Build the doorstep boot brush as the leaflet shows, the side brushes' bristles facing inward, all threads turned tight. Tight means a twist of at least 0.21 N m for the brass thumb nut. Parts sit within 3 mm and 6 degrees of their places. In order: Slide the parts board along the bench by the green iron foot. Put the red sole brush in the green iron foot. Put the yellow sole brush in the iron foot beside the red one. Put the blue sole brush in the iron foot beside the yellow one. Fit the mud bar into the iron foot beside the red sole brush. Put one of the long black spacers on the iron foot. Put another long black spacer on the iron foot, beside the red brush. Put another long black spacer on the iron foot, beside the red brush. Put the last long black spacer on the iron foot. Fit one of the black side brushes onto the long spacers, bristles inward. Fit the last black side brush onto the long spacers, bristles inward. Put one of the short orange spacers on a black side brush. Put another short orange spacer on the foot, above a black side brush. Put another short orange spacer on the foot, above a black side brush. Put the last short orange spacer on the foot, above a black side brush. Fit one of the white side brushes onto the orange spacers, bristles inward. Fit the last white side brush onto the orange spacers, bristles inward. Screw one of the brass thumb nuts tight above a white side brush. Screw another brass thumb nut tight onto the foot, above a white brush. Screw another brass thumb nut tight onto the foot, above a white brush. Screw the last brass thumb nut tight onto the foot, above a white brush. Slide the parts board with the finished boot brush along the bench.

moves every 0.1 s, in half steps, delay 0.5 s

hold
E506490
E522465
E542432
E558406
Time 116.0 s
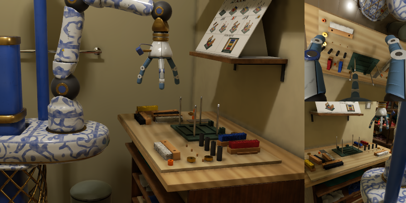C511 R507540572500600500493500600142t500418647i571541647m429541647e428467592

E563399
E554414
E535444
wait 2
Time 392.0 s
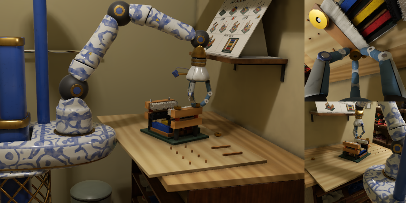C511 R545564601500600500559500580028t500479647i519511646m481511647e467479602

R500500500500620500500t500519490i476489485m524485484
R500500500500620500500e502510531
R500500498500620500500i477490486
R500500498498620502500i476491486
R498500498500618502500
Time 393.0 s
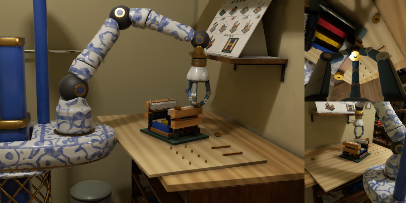C511 R546565601500600500545500411022t500482646i517508646m484511646e468483613

hold
R498500498500534500500i475493486
R498500498500570500500e503514523
R498500498500588502500
R498500498500590502500i474494486m522483485
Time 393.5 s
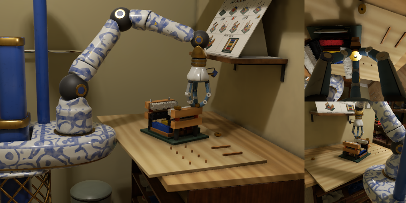C511 R546565601500600500509500400022t500482646i517508646m484511646e467484616

R498500498500590500500
R498500498500584500500
R498500500500554500500i473496486m521482485
hold
Ri472498485m520479485
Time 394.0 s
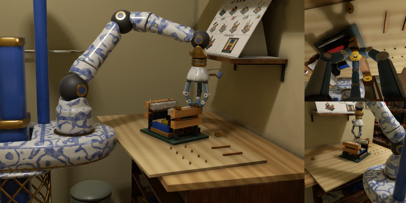C511 R546565601500600500455500411022t500482646i518507646m484511646e468487621

hold
R498500498500508502500i471499485m519478484
R498500498500538502500
R498500500500564500500
R496500500500550500500i471500485m519478485
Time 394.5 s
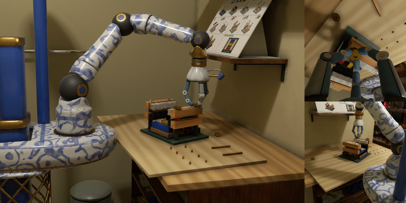C511 R546565601500600500424500435022t500482646i518506646m485513646e469489623

R498500500500522500500
R498500500i470501485m517476485e501506508
Ri474495486
Ri478490487m516476485
Rt500514493i483492491m515484489
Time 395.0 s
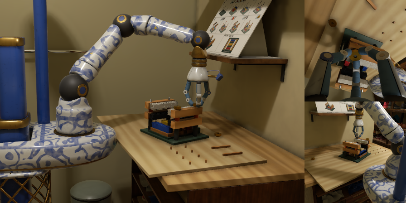C511 R546565601500600500408500461023t500482646i518507646m485513646e469490625

R500498500t500505498i494497497m504494497
Rt500499500i500501500m499500500
Rt500499500i500501500m499500500
R500494498t500499500i500502500m498500500
R500478500t500498500i501502500m498500500
R500462502500500500500t500495500i505502500m494502500
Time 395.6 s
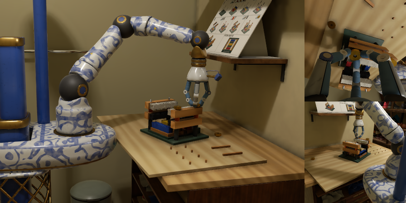C511 R545564601500600500407500462023t500480646i514514645m486513646e469491626

R496464516500492500500t500494500i507500501m493501500
R494478536500482500500t500498500i505497501m496499500
R488502569500468500500i504497501m498499501
R483522595500456500500t500501500m499499500
R479532612500446500500
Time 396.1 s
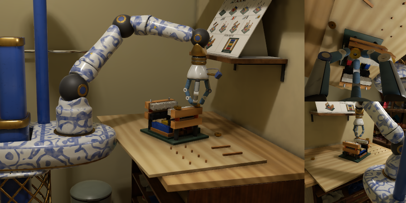C511 R545560601500600500407500463030t500476647i516516645m482514646e468490626

R478534616500444500500
R478534618500442500500
R478534620500442500500e482516536
R478534620502444500500e486520537
R480534618502444500500
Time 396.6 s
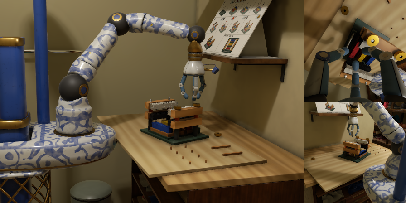C511 R542562620500600500423500436036t500474647i522513647m478514646e462489630

R480534618502444500500
R478534618502442500500
R478534618502442500500
R480534618502444500500
R480534620502444500500
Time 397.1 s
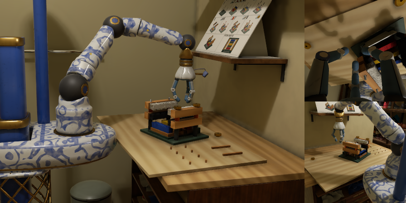C511 R536571651500600499465499406036t500474647i522513647m477513646e457493639

R480534616502444498500
R482540603502450498500
R486548583502460500500
R492552549502478500500e509546523
R498548518502492500500
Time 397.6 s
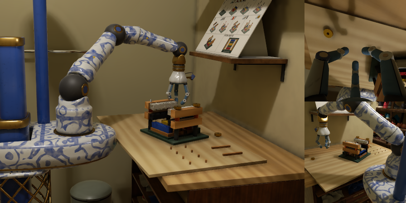C511 R530580683499600499517499401036t500474647i522513647m477513646e459503647

R500528502
hold
R502500498
hold
hold
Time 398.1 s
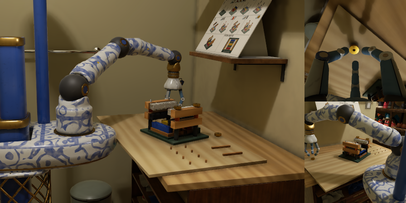C511 R526592701500600499545499411036t500474647i522513647m477513646e461515654

hold
R496514498m500499500
R494526497t500503500i498498500m502499500
R494522499t500505500i496497500m504498500
Rt500505500i496497500
Rt500505500i495497500m504498500
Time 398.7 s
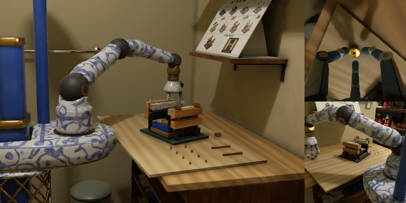C511 R526593700500600500545500411036t500474647i522513647m477513646e462515654

Rt500505500i495498500m504498500
Rt500500499i495498500m499500500
Rt500503498i496498498m503497498
Rt500507497i492495496m509494496
R500498498500498500500t500508497i493495495m511494495
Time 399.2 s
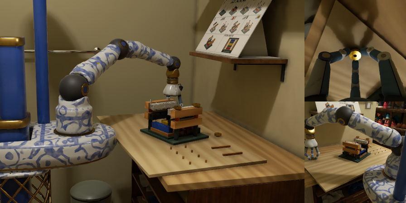C511 R525597700500600500545500411027t500479647i518510647m481512646e461516655

R499480494500496500500i493496496m510495496
R498462484500490500500
R495450455500468500500
R493444427500448500500i492497496m509494495
R491438404500434500500t500508497i490496496m510493495
R490436396500428500500t500509496i489495495m511492494
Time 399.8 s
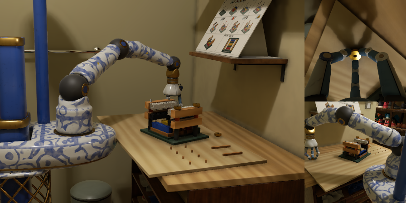C511 R525597700500600500546500411024t500481646i516508646m481511646e461515654

R490436394500426500500m512492494
R489436394498426502500t500509496e478430429
R490436394498426502500i489495495e480438427
R490436394498424502500e481442423
R491434394498424500500
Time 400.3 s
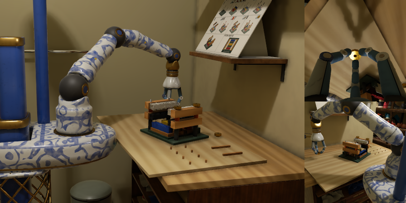C511 R524585686500600500572500430023t500481646i516509646m482511646e457500646

R490436396498428500500
R493444407498436502500
R495456423498446502500
R496478449498464502500
R497498471498480500500
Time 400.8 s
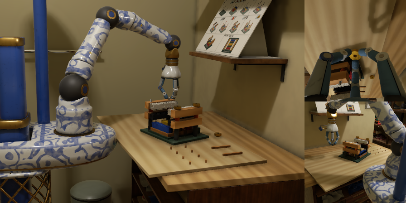C511 R522567656500600501600500497023t500481646i516509646m482511646e450478622

R499508490
hold
R500500500
hold
hold
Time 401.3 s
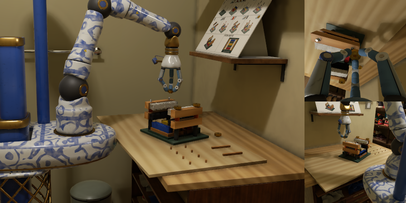C511 R520556637500600500591500542023t500481646i516509646m482511646e446472610

R498504500498500500500
R496512500
R494516499496500498500
R496516500t500507497i490497496m511493495
R498516500t500506498i493498497m509494496
R500516500
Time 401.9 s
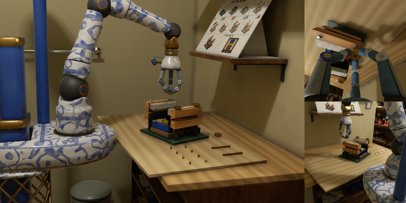C511 R520557636500600500590500544023t500481646i516509646m482511646e446472610

R500510500
Ri492497497m511493495
Rt499507497i491496496m513492494
Rt499508497i490495496m514491493
R498504500
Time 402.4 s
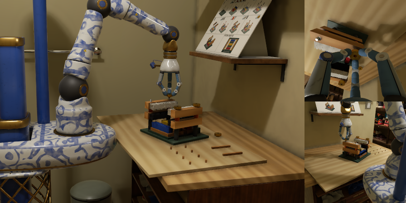C511 R519561636502600498590500544023t500481646i515509646m481511646e446472610

R498496500t499508497m514492493
R498486500t499508497
R500478500
R500474500
R500482500
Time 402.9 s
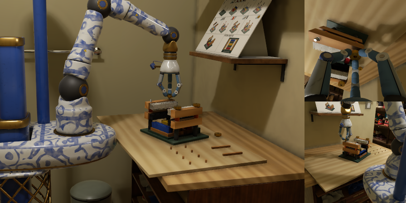C511 R519561636502600498590499544022t500482646i515509645m481511646e446472610

hold
hold
hold
R492498519500496500500
R481498540500492502500
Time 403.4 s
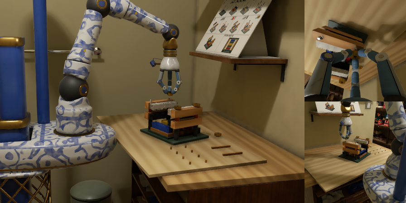C511 R519557636501600498590500544019t500484646i514509645m483510646e445472609

R470502565502488502500
R464508578504486502500t499507497i493495497
R465524576504486500500
R470544565502488500500
R479570542502492500500e506516537
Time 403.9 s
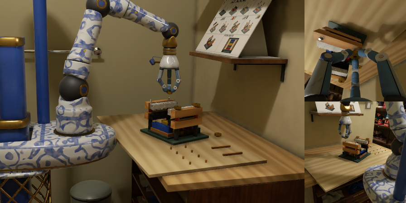C511 R517557640501600498589500546019t500484646i514509645m483510646e445472610

R489588523502496500500e511520540
R495600509502498500500
R498600502
R498582498
R500556498
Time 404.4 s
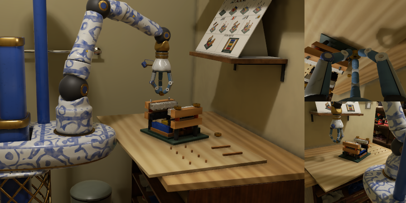C511 R509566657500600499583500555019t500484646i514508646m483510646e445474617

R500536498t499507497m512492493
R500526498500500500500
R500522500
R500522500
R500522500
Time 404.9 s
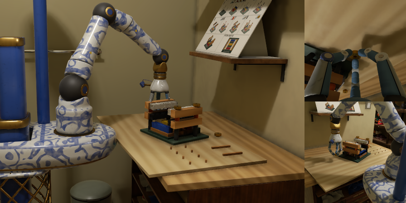C511 R509588659500600500583500556019t500484646i514508646m483510646e450480625

R500520500
R498512500
hold
hold
R500502500
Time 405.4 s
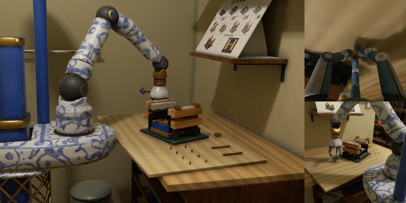C511 R509595658500600500583500556019t500484646i514508646m483510646e452482628

Rt500505498i494497497m509493495
Rt500502499i498499499m503498498
R500500500t500499500i501500500m499500500
Rt500499500i501501500m499501500
R500496498t500498500i502501500m498501500
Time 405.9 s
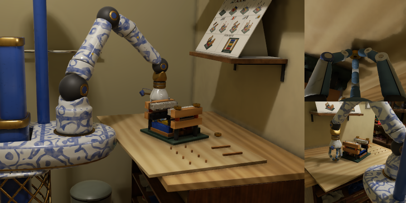C511 R509597659500600500583500556019t500484646i514508646m484510645e453483628

R500484498t500498500i502501500m497502500
R500472500t500493500i506503500m494503500
R500468500t500490501i509505501m492504501
R500474500t500496501i504502501m498501501
R502494500t500494501i506504501m495502501
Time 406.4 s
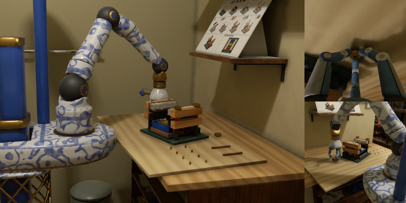C511 R509596659500600500583500556022t500482646i516509646m482511645e453483628

R500512502t500496500m497501500
R500514500
Rm499501500
Rt500499500
hold
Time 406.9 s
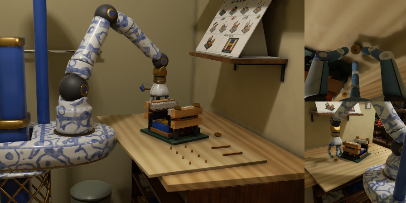C511 R509591658500600500583500556039t500473647i523513647m476514646e451481626

hold
R500520502t500501500i499499499m501500500
R500538504t500504499i494497498m504497499
R500532502t500502500i497499500m501499500
Rt500505500i496498500m503498500
Ri497498501m503498501
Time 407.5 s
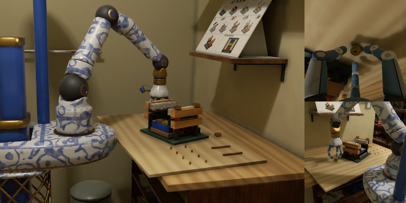C511 R509593658500600500583500556046t500469647i527515647m473515646e451481627

Rt500505500i496497500
Rt500505500i496497500m504498500
Rt500504500i496497500m505497500
Rt500505500i496498500m505497500
Rt500505500i496498500m505498500
